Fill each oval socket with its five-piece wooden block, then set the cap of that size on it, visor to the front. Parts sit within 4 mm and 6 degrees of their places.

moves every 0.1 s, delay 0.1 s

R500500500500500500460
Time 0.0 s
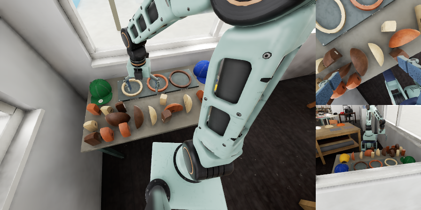C558 R481615347500600500600500496138e527501287

R497498497500499500460
R493494492500498500460
R485500483500496500460
R476513474500493500460
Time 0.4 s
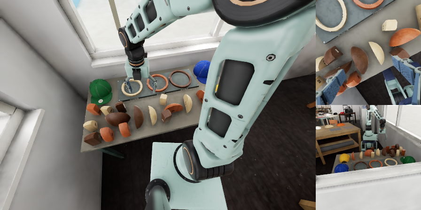C558 R479614345500600500600500498112e527501286

R469526466500491500460
R465533461500490500473
R464535459500490500500
R463535459500490501500
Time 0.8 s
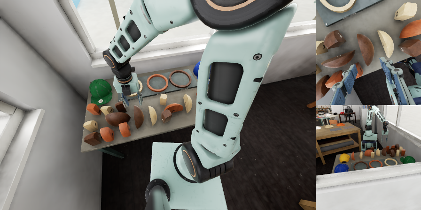C558 R465625330501600500599499512064e522502288

R464535459500489501500
R465535461500490501500
R471532468499492501500
R481526479499494501500
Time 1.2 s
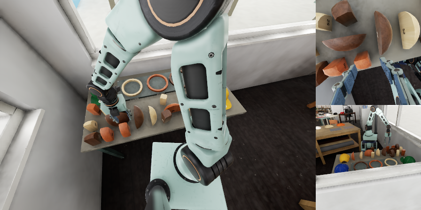C558 R450641313501600500596499527064e510507294

R491516490
R497507496
hold
hold
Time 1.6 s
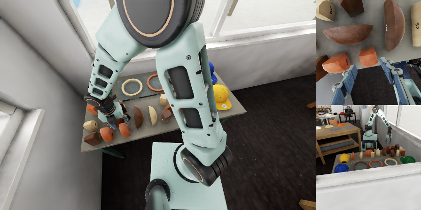C558 R446647309500600500595500530064e503511296

hold
hold
R501511502500501500500
R501524503500502499500
R501533502
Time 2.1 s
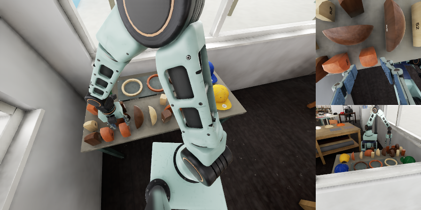C558 R446648309500600500596500530064e502512297

R500536501
R500529500
R500518500
R500508500
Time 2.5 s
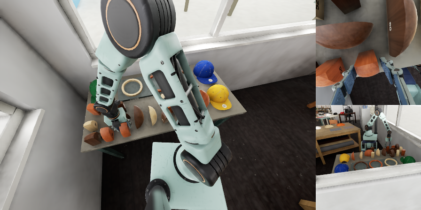C558 R447662310501600499596499529064e493519302

R500502500
hold
hold
R500500500501500500471
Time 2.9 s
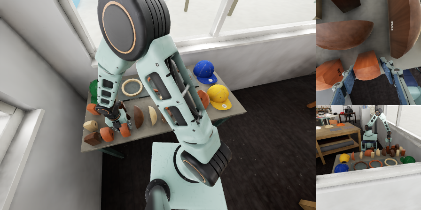C558 R446664310501600499596499529064e492520302

hold
R500500500500500500500
hold
hold
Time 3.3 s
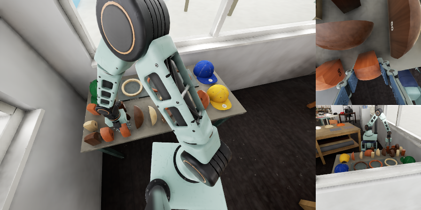C558 R446664310501600500596499528049e492520302

hold
R500495500
R500487500
R500473500
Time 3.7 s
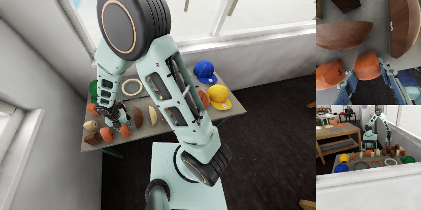C558 R447663310501600500596499528049e492520301

R500457500
R502449502e533477487
R505450507
R510457518
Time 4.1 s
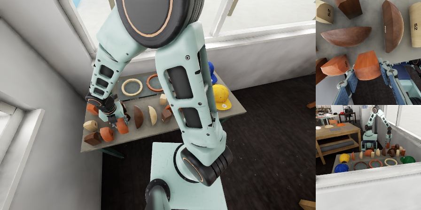C558 R447645310501600500596499529049e502511297

R516463531
R523473543500501500500
R528484550
R530493553500501500500
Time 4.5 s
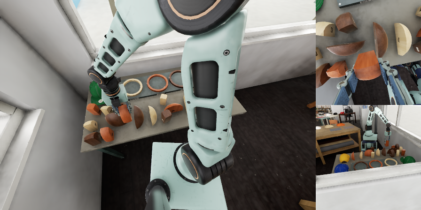C558 R455630325500600500596500528049e515506293

R530498555
R530502555
R530506554501501499500
R530510554
